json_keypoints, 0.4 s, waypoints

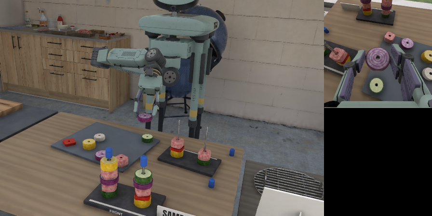R 772 89 147, 76 14 -63, 18 -98 0, 51. Base. Camera 1672 429 526, -89 -28 -35, -31 95 5
{"arm": {"points": [680.8, 71.7, 222.7, 765.9, 123.3, 146.9, 778.9, 53.8, 147.2]}, "base": [0.0, 0.0, 0.000]}

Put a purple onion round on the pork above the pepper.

{"arm": {"points": [695.1, 175.6, 264.6, 776.7, 230.9, 188.8, 793.6, 167.4, 189.1]}, "base": [-0.2, 0.0, 0.000]}
